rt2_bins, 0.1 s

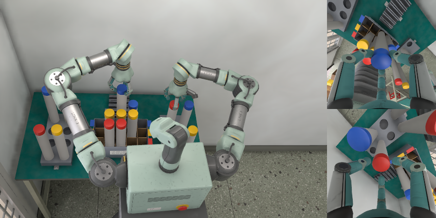R 478 -125 1062, 0 0 -100, -33 94 0, 57, tips 0 -36 146, 31 18 147, -32 19 146. L 490 133 1154, 0 1 -100, 90 -43 0, 41, tips 0 28 146, 25 -14 146, -25 -14 146. Base. Camera -426 190 2264, 57 -17 -80, -12 -99 12

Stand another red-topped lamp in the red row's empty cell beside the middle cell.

0 128 128 125 128 128 128 168 128 129 128 128 128 128 129 128 128 128 128 114 128 128 128 207 128 128 128 128 128 128 128 128 128 128 128 128
